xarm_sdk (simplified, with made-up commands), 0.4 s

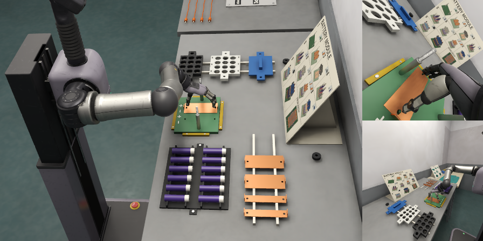R 427 152 37, 4 2 -100, 100 7 4, 81, tips 13 -11 103, 18 88 104, 3 89 105, -10 89 102. Base. Camera 609 -1291 1263, -14 73 -67, 99 10 -9
arm.set_servo_cartesian([426.9, 151.7, 37.2, 177.7, -1.0, 93.8])
arm.set_gripper_position(850)
arm.move_thumb(12.6, -10.7, 102.9)
arm.move_index(17.7, 88.0, 104.3)
arm.move_middle(3.1, 89.4, 104.6)
arm.move_ring(-10.5, 88.9, 102.2)
base.move(0.0, 0.0, 0.0)

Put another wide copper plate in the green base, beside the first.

arm.set_servo_cartesian([477.3, 92.1, 61.6, 177.7, -1.0, 93.8])
arm.move_thumb(13.7, -8.7, 103.9)
arm.move_middle(3.1, 88.4, 105.6)
base.move(0.1, 0.0, 0.0)
